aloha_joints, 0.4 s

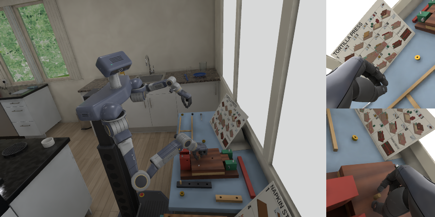R joints 43 39 -74 97 43 -66 -6, 495 -60 90, 4 4 -100, 70 71 6, 12, tips 15 28 124, 16 65 125, 6 45 67, -10 42 59, -22 40 55. L joints 95 78 -77 115 79 -70 8, 415 361 243, 0 0 -100, -98 17 0, 0, tips 15 -44 124, 24 -53 125, 6 -51 126, -10 -41 61, -22 -40 55. Torso joints 661. Base. Camera 502 -967 887, -19 88 -43, 98 14 -13
[1.658, 1.359, -1.349, 2.002, 1.381, -1.215, 0.134, 0.00, 0.015, -0.044, 0.124, 0.024, -0.053, 0.125, 0.006, -0.051, 0.126, -0.010, -0.041, 0.061, -0.022, -0.040, 0.055, 0.744, 0.680, -1.288, 1.697, 0.750, -1.147, -0.111, 0.12, 0.015, 0.028, 0.124, 0.016, 0.065, 0.125, 0.006, 0.045, 0.067, -0.010, 0.042, 0.059, -0.022, 0.040, 0.055, 0.661, 0.000, 0.000, 0.000]

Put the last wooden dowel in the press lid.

[1.658, 1.359, -1.350, 2.002, 1.381, -1.215, 0.134, 0.00, 0.015, -0.047, 0.123, 0.023, -0.052, 0.125, 0.006, -0.048, 0.125, -0.010, -0.041, 0.061, -0.021, -0.041, 0.055, 0.737, 0.697, -1.273, 1.717, 0.760, -1.173, -0.095, 0.12, 0.015, 0.028, 0.125, 0.016, 0.065, 0.125, 0.006, 0.043, 0.072, -0.010, 0.041, 0.065, -0.022, 0.040, 0.057, 0.661, 0.000, 0.000, 0.000]
